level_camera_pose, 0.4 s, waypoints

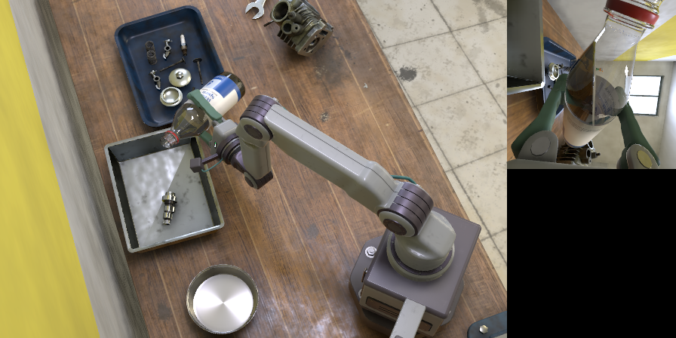R -173 1530 916, -64 8 76, 16 -96 23, 69. Camera 1679, -3 89 45, 100 3 0
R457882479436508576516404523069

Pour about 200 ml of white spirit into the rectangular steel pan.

R457886479437504577506401511066
